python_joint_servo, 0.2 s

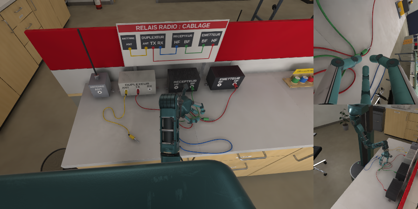R joints -86 25 101 -21 -89 126, 261 465 58, 77 -2 -64, 30 -88 38, 24, tips 0 -20 152, 18 10 153, -18 10 153. Torso joints 626. Base. Head 86 52. Camera 35 75 653, 4 61 -79, 100 -7 0
arm.servo_j([-1.509, 0.439, 1.766, -0.371, -1.547, 2.196])
arm.gripper.move(0.024)
arm.move_thumb(0.000, -0.020, 0.152)
arm.move_index(0.018, 0.010, 0.153)
arm.move_middle(-0.018, 0.010, 0.153)
torso.move(0.626)
base.move(0.000, 0.000, 0.000)
head.move(1.499, 0.909)

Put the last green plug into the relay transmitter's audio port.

arm.servo_j([-1.416, 0.468, 1.729, -0.281, -1.541, 2.193])
base.move(0.000, 0.000, 0.001)
head.move(1.496, 0.909)
